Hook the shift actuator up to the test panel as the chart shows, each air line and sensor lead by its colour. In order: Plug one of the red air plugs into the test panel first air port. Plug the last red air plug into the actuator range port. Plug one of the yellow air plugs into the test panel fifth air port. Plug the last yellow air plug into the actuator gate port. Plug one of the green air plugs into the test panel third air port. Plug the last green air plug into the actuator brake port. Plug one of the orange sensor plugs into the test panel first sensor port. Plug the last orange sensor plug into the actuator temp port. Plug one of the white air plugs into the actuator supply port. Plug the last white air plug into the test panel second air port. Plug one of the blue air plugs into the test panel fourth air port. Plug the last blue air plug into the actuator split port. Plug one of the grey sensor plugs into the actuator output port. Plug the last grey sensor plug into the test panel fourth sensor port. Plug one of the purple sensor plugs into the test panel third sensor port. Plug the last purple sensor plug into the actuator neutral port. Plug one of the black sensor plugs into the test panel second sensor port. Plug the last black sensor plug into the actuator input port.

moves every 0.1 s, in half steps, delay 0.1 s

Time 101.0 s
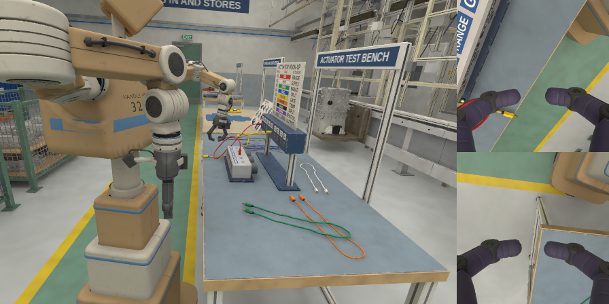C518 R473575372501600500482500598023t500480630i500519631e439494334 L487596588482598497428485433025t500521630i500479631e453504603

L458540610515426502500
L459544608515430502500
L461546605514436499500
L470546586511452497500
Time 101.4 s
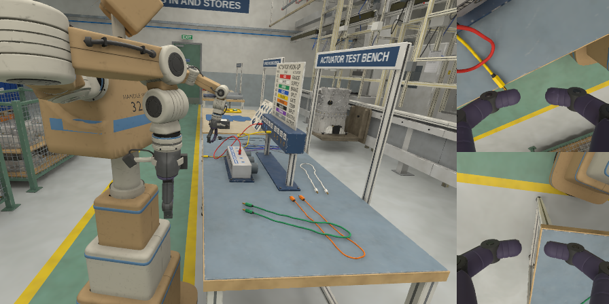C518 R473575372501600500482500598023t500480630i500519631e439494334 L477607614482598496481493402025t500521630i500479631e445510607

L476548571509462496500
L483554555509470496500
L490562529507480495500
L495554509505490496500
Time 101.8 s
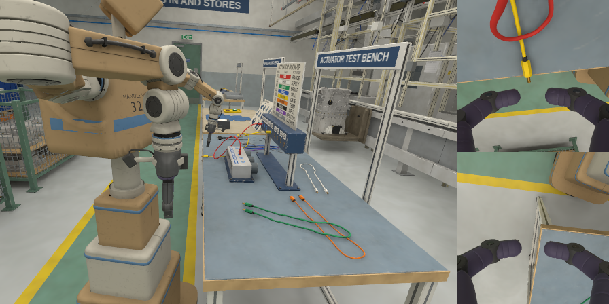C518 R473575372501600500482501598023t500480630i500519631e439494334 L473617628484599497506498400025t500521630i500479631e446516606

L497528501
L499506497
hold
hold
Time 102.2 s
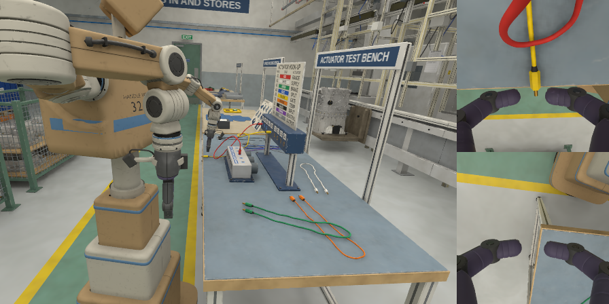C518 R473575372501600500482501598023t500480630i500519631e439494334 L472624629486599498511500401025t500521630i500479631e447522605

hold
hold
L500496496
L501496494
L499496493
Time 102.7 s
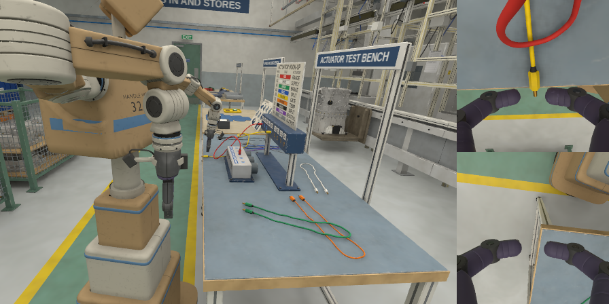C518 R473575372501600500482501598023t500480630i500519631e439494334 L473624629486599499511500401025t500521630i500479631e447522605

hold
hold
L498496499
L497504498500498500500t500499500i500502499
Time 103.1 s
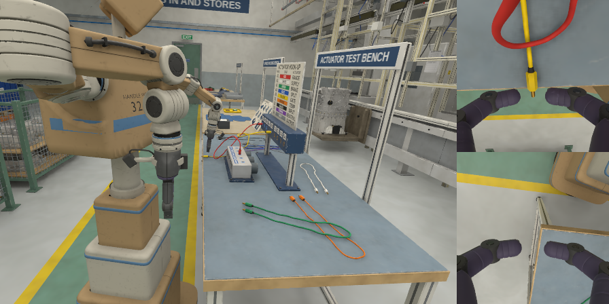C518 R473575372501600500482501598023t500480630i500519631e439494334 L473624628486599499511500401025t500521630i500479631e447522605

L491522500498496499500t500496499i500506498
L488536500498496499500t500499500i500502499
L491538500501496498500t500497499i500505498
L497534498t500501500i500501500
